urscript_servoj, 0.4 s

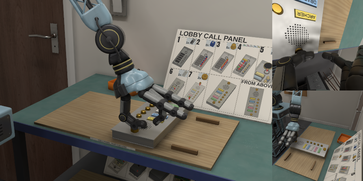R joints -15 38 -51 133 38 9 24, 474 -349 78, 3 -45 -89, 4 -89 45, 21, tips 0 -21 157, 30 125 157, 0 23 160, -30 123 159. Torso joints 529. Camera -432 -747 557, 84 41 -35, 44 -90 1
servoj([-0.2581, 0.6581, -0.8951, 2.3179, 0.6596, 0.1541, 0.4233])
rq_move(219)
set_thumb([0.000, -0.021, 0.157])
set_index([0.030, 0.125, 0.157])
set_middle([0.000, 0.023, 0.160])
set_ring([-0.030, 0.123, 0.159])
set_torso([0.529])

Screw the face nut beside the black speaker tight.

servoj([-0.2704, 0.6659, -0.9018, 2.3169, 0.6598, 0.1618, 0.4291])
rq_move(194)
set_thumb([0.000, -0.035, 0.161])
set_index([0.030, 0.125, 0.156])
set_middle([0.000, 0.025, 0.160])
set_ring([-0.030, 0.125, 0.157])
